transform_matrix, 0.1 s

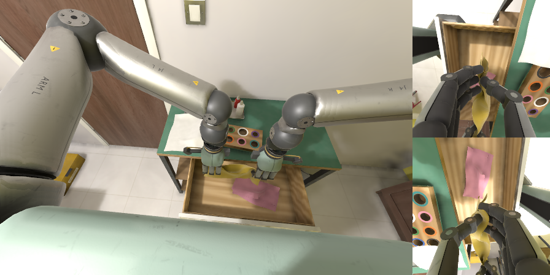R 365 -176 931, -3 1 -100, -100 0 3, 0, tips 0 -6 144, 23 4 145, 0 11 147, -23 5 145. L 367 4 931, -2 -1 -100, 100 -1 -2, 1, tips 0 7 143, 23 -5 145, 0 -11 147, -23 -6 146. Base. Head 5 56. Camera 126 5 1490, 55 5 -83, 9 -100 0
right matrix: -0.002 -1.000 -0.026 0.365 -1.000 0.002 0.008 -0.176 -0.008 0.026 -1.000 0.931; gripper: 0.000; thumb: 0.000 -0.006 0.144; index: 0.023 0.004 0.145; middle: 0.000 0.011 0.147; ring: -0.023 0.005 0.145
left matrix: 0.012 1.000 -0.020 0.367 1.000 -0.012 -0.008 0.004 -0.008 -0.020 -1.000 0.931; gripper: 0.001; thumb: 0.000 0.007 0.143; index: 0.023 -0.005 0.145; middle: 0.000 -0.011 0.147; ring: -0.023 -0.006 0.146
base: 0.000 0.000 0.000
head: 0.088 0.977

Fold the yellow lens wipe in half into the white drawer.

right matrix: -0.002 -0.999 -0.044 0.335 -1.000 0.002 0.007 -0.176 -0.007 0.044 -0.999 0.908; thumb: 0.000 -0.002 0.142; middle: 0.000 0.006 0.145
left matrix: 0.014 0.999 -0.036 0.337 1.000 -0.015 -0.009 0.004 -0.009 -0.035 -0.999 0.909; gripper: 0.000; thumb: 0.000 0.004 0.142; index: 0.023 -0.006 0.145; middle: 0.000 -0.005 0.145; ring: -0.023 -0.005 0.145
